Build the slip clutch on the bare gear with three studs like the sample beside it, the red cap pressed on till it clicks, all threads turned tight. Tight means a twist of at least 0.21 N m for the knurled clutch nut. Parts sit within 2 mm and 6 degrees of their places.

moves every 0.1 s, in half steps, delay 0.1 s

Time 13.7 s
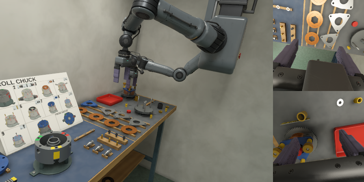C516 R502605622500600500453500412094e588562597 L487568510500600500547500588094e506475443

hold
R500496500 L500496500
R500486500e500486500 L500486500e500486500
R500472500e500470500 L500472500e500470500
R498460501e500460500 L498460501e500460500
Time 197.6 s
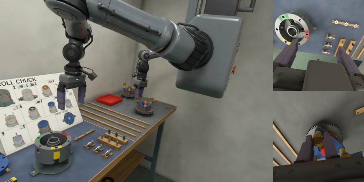C516 R518610573500600500572500570026e584513588 L444582433500600500547500588094e463487367

R500500500500612500500
R500500500500612500500
R500500500500612500500
R500500500500612500500e500504500
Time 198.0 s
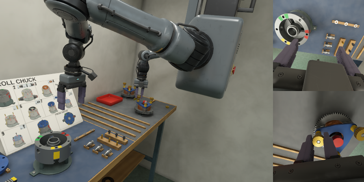C516 R518610573500600500600500495027e585516588 L444582433500600500547500588094e463488367

R498500501500612500500
R500500500500612500500e497496500
R497500500500610500500
R498500501500602500500e500500500
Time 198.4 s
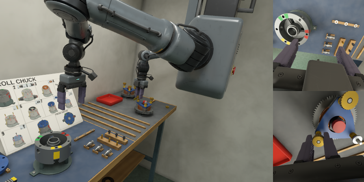C516 R518610573500600500563500423027e585516587 L445582433500600500547500588094e463488366

R498500501500566500500
hold
hold
R500500500501502502500
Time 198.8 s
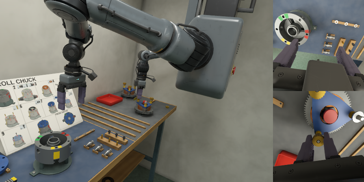C516 R518610572501600500519500402026e584516587 L444582433500600500547500588094e463488366

hold
R500500500500500500500
hold
R498500501500498500510
R500500500500498500508
hold
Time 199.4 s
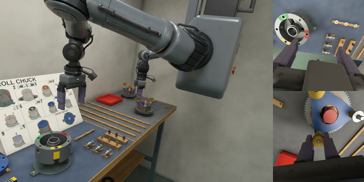C516 R518610572500600500519500402026e585516587 L444582433500600500547500588094e463488366

R500500500500500500500
R500498500
R501482502e501484502
R505464503500494500500e505474503
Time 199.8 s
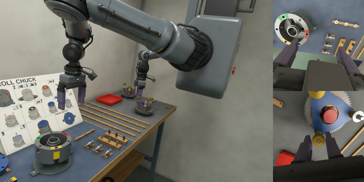C516 R518609572500600500519500402034e585516587 L444582433500600500547500588094e463488366

R522456513500476500500
R540460524500458500500
R557484531500442500500
R563510536499432498500
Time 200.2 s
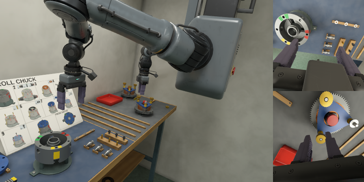C516 R522601575500600500536500407034e591511588 L444582433500600500547500588094e463488366

R566520539499430498500
R566520539500430500500
R566522539500430500500
R566522539500430500500
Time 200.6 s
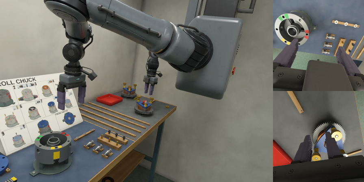C516 R537604584500600500577500437034e605512588 L444582433500600500547500588094e463488366

R565520537501428502500
R565520537501428502500
R565522537500430500500
R566520539502430499500
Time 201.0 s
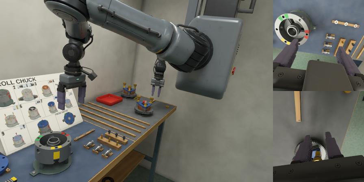C516 R551609592499600500599500486034e619513586 L444582433500600500547500588094e463488366

R565520540502428499500
R566520539500428500500
R565520537500430500500
R565524537500432500500
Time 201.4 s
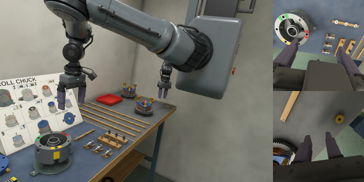C516 R566613601500600500592500539034e629513583 L444582433500600500547500588094e463488366

R557538534500438500500
R546552527500450500506
R526552515501470502500
R508544504501488502500
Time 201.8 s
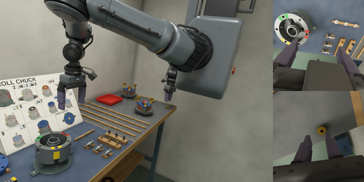C516 R578621608500600500566500575034e634513581 L444582433500600500547500588094e463488366

R500524500
hold
R501500502
hold
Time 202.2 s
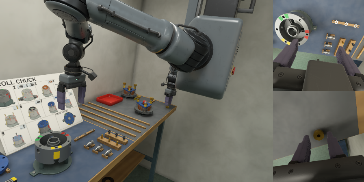C516 R579627609500600500562500579040e632514581 L444582433500600500547500588094e463488366

hold
hold
R499514498
R499528498
R499532498
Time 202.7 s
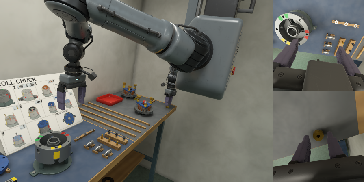C516 R579629609500600500562500579040e632514582 L444582433500600500547500588094e463488366

R500526500500500500480
R501516502
R500506500
hold
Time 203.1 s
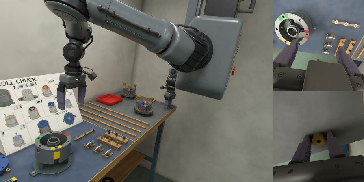C516 R579634609500600500562500579033e629516583 L444582433500600500547500588094e463488366

hold
hold
R500496500500500500492
R500482500
R500460500
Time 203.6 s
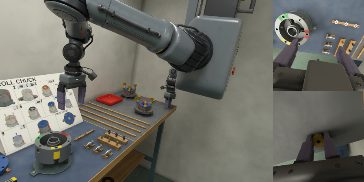C516 R579634608500600500562500579026e629516583 L444582433500600500547500588094e463488366

R499430498500498500500
R493408495500492500500
R481414480499472498500
R465434461499452498500
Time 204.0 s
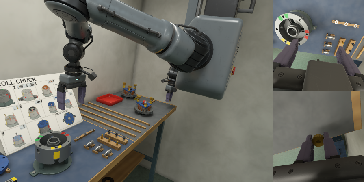C516 R578617607499600501557500582026e636513580 L445582433500600500547500588094e463488366

R455460449500438500500
R451478444500430500500
R450486443499428498500
R450486443499428498500
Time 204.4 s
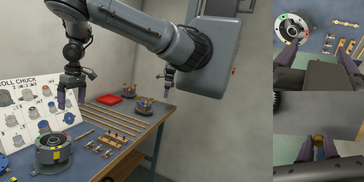C516 R568609596500600500512500599026e635512580 L444582433500600500547500588094e463488366

R450486443500428500500
R450486443500430500500
R450486443498430501500
R450486446498430501500e452502517
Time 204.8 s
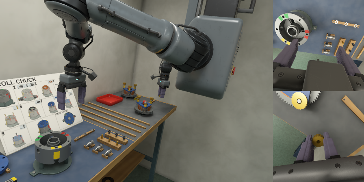C516 R557606584500600500459500591026e627513584 L444582433500600500547500588094e463488366

R451486444500430500500e446498516
R450484443500428500500e442498515
R450486443499428498500e441500513
R450486446500430500500e434498511
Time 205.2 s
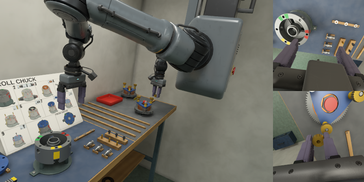C516 R546603571500600500417500556026e616513587 L444582433500600500547500588094e463488366

R450486443500430500500e428484510
R450486443500430500500e424470506
R452490446500432500500e420464501 Le500500500
R458498452499438498500e425464497
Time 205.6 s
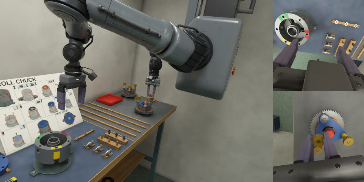C516 R535600558500600500400500505026e600510589 L444582433500600500547500588094e463488366

R472516469499460498500e445476496
R488528486498484501500e473498496
R499520496
R500508500500500500500
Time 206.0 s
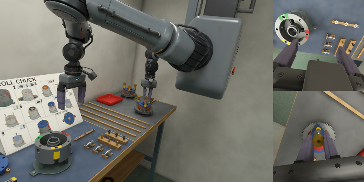C516 R530604553500600500402500479026e587505588 L444582433500600500547500588094e463488366

hold
hold
R500502500500496500500
R500504500500490500500
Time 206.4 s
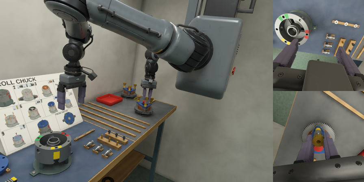C516 R530604553500600500402500479026e587506588 L444582433500600500547500588094e463488366

R500506500500488500500
R500506500500490500500
R500508500500494500500
R500512500
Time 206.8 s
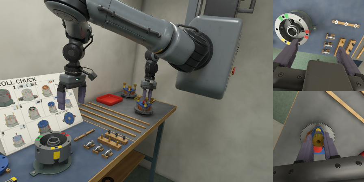C516 R530606553500600500404500471026e587506588 L444582433500600500547500588094e463488366

R500514500
R500512500500508500500
R500508500501550502500
R497502500501594502504
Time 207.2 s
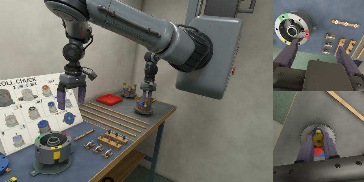C516 R530608553500600500402500478025e586508588 L444582433500600500547500588094e463488366

R499500498500614500500e503504500 Le500500500
R497500500498618501500
R497500500498618501500
R497500500500618500500e501508502
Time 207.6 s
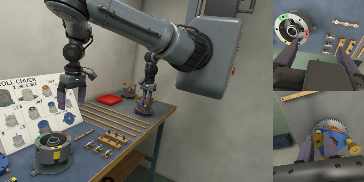C516 R530608553500600500419500559025e587509588 L445582433500600500547500588094e463488366

R497500500500618500500
R497500500501618502500
R496500501501618502500e500506500
R496500501500618500500
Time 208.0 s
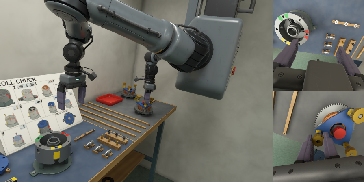C516 R530609553500600500496500600025e587511588 L445582433500600500547500588094e463488366

R496500501500618500500
R497500503501618502500e499506498
R497500503501618502500
R497500503500610500500
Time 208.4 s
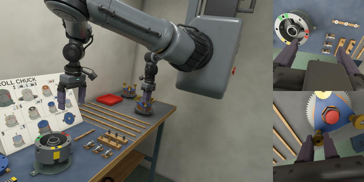C516 R530609553500600500575500566025e588513588 L445582433500600500547500588094e463488366

R497500503500568500500
R497500503501524502500
hold
hold
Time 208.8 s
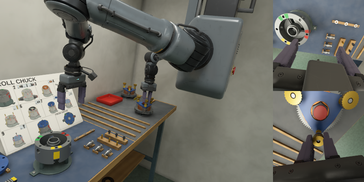C516 R530609552500600500596500529025e589514588 L445582433500600500547500588094e463488366

R497500503500500500510
R497500503500500500506
hold
hold
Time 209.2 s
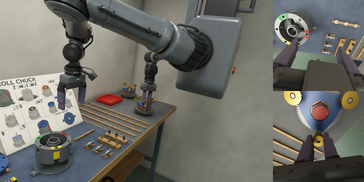C516 R530609552500600499596500529025e588514588 L445582433500600500547500588094e463488366

hold
hold
R502500496500498500500
R503500479500490500500
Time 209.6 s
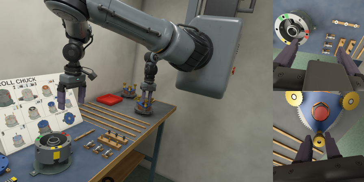C516 R530609553500600500596500529031e588514588 L444582433500600500547500588094e463488366

R506500464500482500500
R515500477500478500500e497496500
R517500502500476500500e515490503
R496500542500478500500
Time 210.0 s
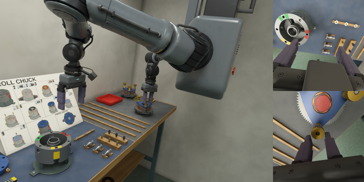C516 R532609548500600500591500542031e587514588 L444582433500600500547500588094e463488366

R468500565500478500500
R465500545502478499500
R477498504501478502500
R511500460500478500500
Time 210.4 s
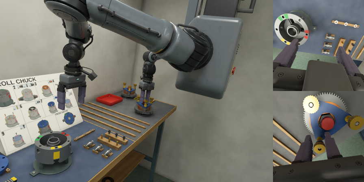C516 R527609557500600500582500557031e587513588 L444582433500600500547500588094e463488366

R542502441500478500500
R542502460498478501500
R523502499498478501500
R483500535500478500500
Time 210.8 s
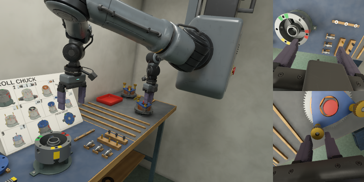C516 R534609549500600500571500570031e589513588 L444582433500600500547500588094e463488366

R449498551500478500500
R452498533502480499500e466488497
R478500495500480500500
R525502464500478500500
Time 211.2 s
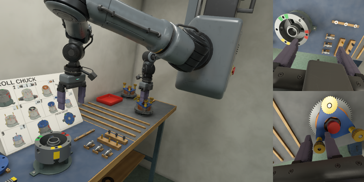C516 R526609556500600500559500581031e586512588 L444582433500600500547500588094e463488366

R559502459500478500500
R553500476500478500500
R522500508500478500500
R470500530500478500500
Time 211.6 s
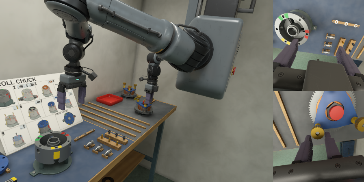C516 R535609550500600500544500590031e590513588 L445582433500600500547500588094e463488366

R436500533499478498500
R443500513500480500500
R480500488501480502500
R536500475500478500500
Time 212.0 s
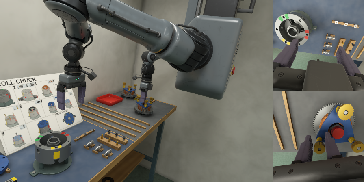C516 R525609554500600500529500596031e584512588 L444582433500600500547500588094e463488366

R569500479500478500500e550494507
R557502497499478498500
R517500514499478498500
R461500519500478500500
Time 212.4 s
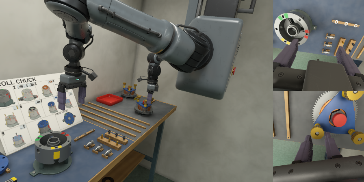C516 R535609552500600500512500599031e591512589 L445582433500600500547500588094e463488366

R428500508500478500500
R441500495501480502500
R483498483501480502500
R542500488500478500500
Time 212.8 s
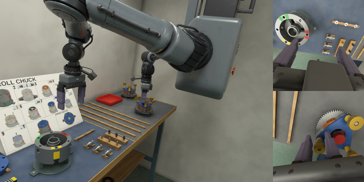C516 R525609552500600500495500600031e583511587 L444582433500600500547500588094e463488366

R573502504500478500500
R555502516499478498500
R511502519499478498500
R455498506500478500500
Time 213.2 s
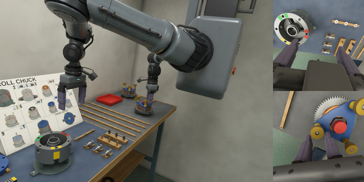C516 R535609554500600500478500598031e592512589 L445582433500600500547500588094e463488366

R429498484500478500500e423492492
R445498475501480502500
R491500479501480502500
R544502503500478500500
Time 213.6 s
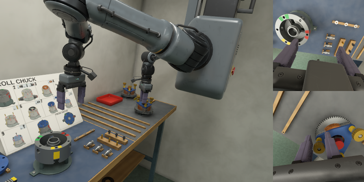C516 R525609551500600500462500592031e582511587 L444582433500600500547500588094e463488366

R567500527500478500500
R547500534500478500500
R505500525500478500500
R457500492500478500500
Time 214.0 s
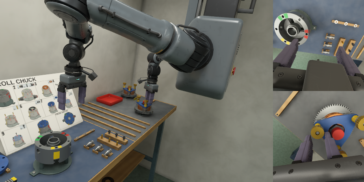C516 R535609556500600500447500585031e593511589 L445582433500600500547500588094e463488366

R437500462500478500500
R457500461501480502500
R498498478501480502500e483494498
R540500516500478500500e538492505
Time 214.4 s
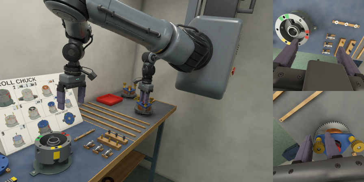C516 R526609549500600500433500575031e582511587 L444582433500600500547500588094e463488366

R554500546500478500500
R530502545500478500500
R495502522499478498500
R464500478500478500500
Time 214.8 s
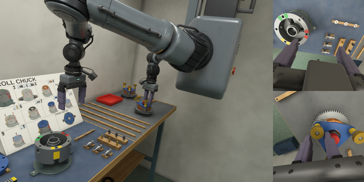C516 R533609557500600500422500562031e592510589 L445582433500600500547500588094e463488366

R455498443500478500500
R472498448501478502500
R504498476501480502500
R530500527500480500500
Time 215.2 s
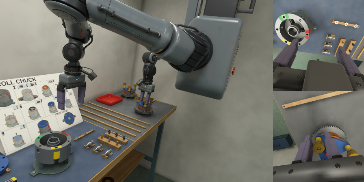C516 R527609548500600500412500548031e582510587 L444582433500600500547500588094e463488366

R534502563500478500500
R514502554500478500500
R488500520499478498500e494490499
R473500468500478500500
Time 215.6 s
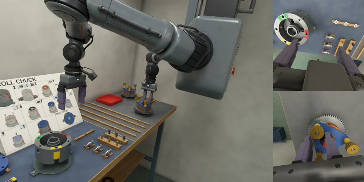C516 R532610558500600500405500532031e591510588 L445582433500600500547500588094e463488366

R476500434500478500500
R491500442498480501500
R511500478498480501500
R520500533500478500500
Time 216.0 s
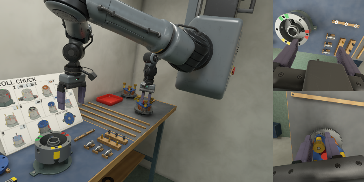C516 R529610548500600500401500516031e582509587 L444582433500600500547500588094e463488366

R512500571501478502500
R496500558500478500500
R482500515500478500500
R484500459500478500500
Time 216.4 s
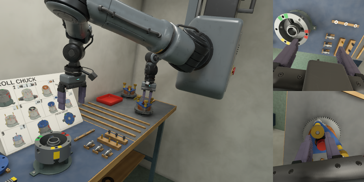C516 R530609558500600500400500499031e589509588 L445582433500600500547500588094e463488366

R501500426500478500500e458494493
R510500437498478501500
R519500482500480500500
R508500519500480500500
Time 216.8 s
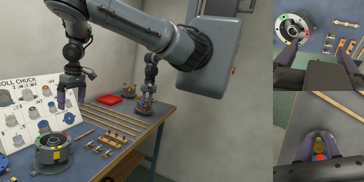C516 R531610548500600500402500482031e583508587 L444582433500600500547500588094e463488366

R491500533500480500500
R486500527500488500500
hold
hold
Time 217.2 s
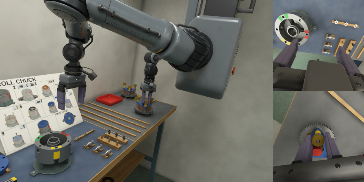C516 R530610553500600500404500471031e585508588 L444582433500600500547500588094e463488366

R500500500500500500500
hold
R500500500500500500484
hold
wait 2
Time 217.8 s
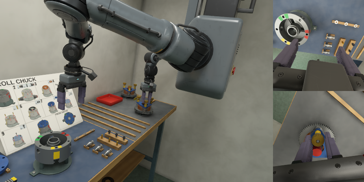C516 R530610553500600500404500470028e585508588 L444582433500600500547500588094e463488366

hold
hold
R499500498500508500500
R499500498500546500500
R497500500500588500500
